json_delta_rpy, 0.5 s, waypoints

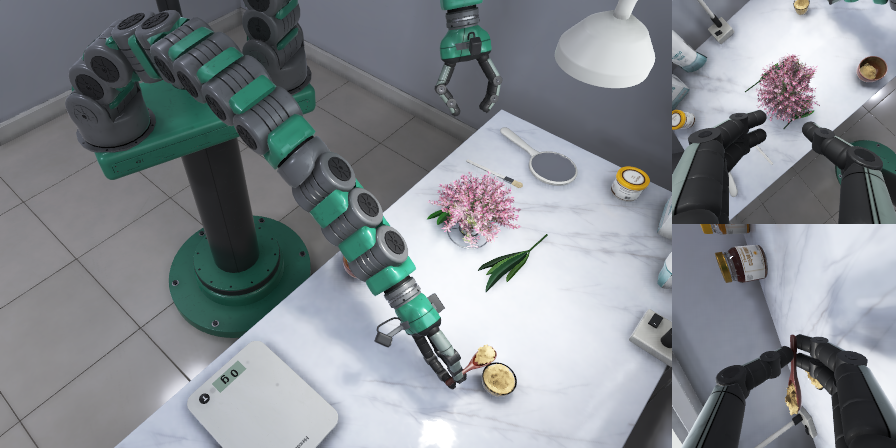R 958 121 80, 89 13 -44, -45 12 -88, 0, tips 0 1 140, 12 18 147, -12 18 147. L 575 405 264, 50 -7 -86, -42 -89 -17, 39, tips 0 29 145, 12 -27 147, -12 -27 147. Camera 1165 -219 891, -56 31 -77, 48 88 0

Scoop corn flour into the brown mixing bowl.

{"right": {"position": {"x": -94.4, "y": -16.4, "z": 3.5}, "rotation": {"roll": -0.3, "pitch": 0.5, "yaw": -6.4}, "thumb": {"thumb_x": 0.0, "thumb_y": 1.7, "thumb_z": -0.5}, "index": {"index_x": 0.0, "index_y": -4.0, "index_z": -1.2}, "middle": {"middle_x": 0.0, "middle_y": -4.5, "middle_z": -0.7}}, "left": {"position": {"x": -0.4, "y": 1.1, "z": -0.2}, "rotation": {"roll": -0.3, "pitch": 0.1, "yaw": -0.6}, "thumb": {"thumb_x": 0.0, "thumb_y": 0.5, "thumb_z": 0.0}, "index": {"index_x": 0.0, "index_y": -0.1, "index_z": 0.1}, "middle": {"middle_x": 0.0, "middle_y": -0.1, "middle_z": 0.1}}}
